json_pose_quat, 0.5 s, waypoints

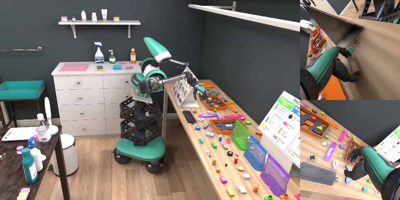R 387 -503 201, -1 1 -100, 99 -14 -1, 35, tips 15 21 124, 24 72 126, 6 72 126, -10 40 66, -21 40 59. L 485 268 19, 0 0 -100, 28 96 0, 74, tips 15 -2 125, 23 -91 125, 6 -92 125, -10 -40 66, -22 -39 59. Base. Camera -225 -2117 953, 13 90 -42, 99 -13 2
{"right": {"position": [0.387, -0.503, 0.201], "rotation": [0.004, -0.754, -0.657, 0.000], "gripper": 0.035, "thumb": [0.015, 0.021, 0.124], "index": [0.024, 0.072, 0.126], "middle": [0.006, 0.072, 0.126], "ring": [-0.010, 0.040, 0.066], "little": [-0.021, 0.040, 0.059]}, "left": {"position": [0.485, 0.268, 0.019], "rotation": [0.001, 0.143, 0.990, 0.000], "gripper": 0.074, "thumb": [0.015, -0.002, 0.125], "index": [0.023, -0.091, 0.125], "middle": [0.006, -0.092, 0.125], "ring": [-0.010, -0.040, 0.066], "little": [-0.022, -0.039, 0.059]}, "base": [0.000, 0.000, 0.000]}

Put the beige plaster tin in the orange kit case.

{"right": {"thumb": [0.015, 0.022, 0.124], "little": [-0.022, 0.040, 0.060]}, "left": {"position": [0.486, 0.267, 0.022], "rotation": [0.001, 0.143, 0.990, 0.001], "gripper": 0.069, "thumb": [0.015, -0.006, 0.125], "index": [0.023, -0.085, 0.125], "middle": [0.006, -0.086, 0.125], "little": [-0.021, -0.039, 0.059]}}
